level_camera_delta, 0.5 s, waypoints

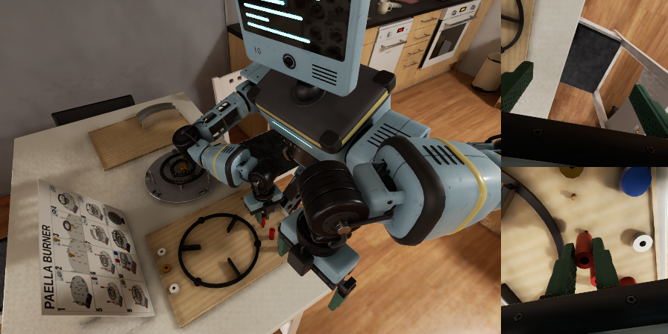R 31 750 530, 0 100 0, 89 0 47, 19. L 93 461 206, 0 100 0, 62 0 -79, 110. Base. Camera 815, -1 70 72, 100 1 0

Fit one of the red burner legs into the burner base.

R413458541501500501481 L501500501500500500500 B500500500
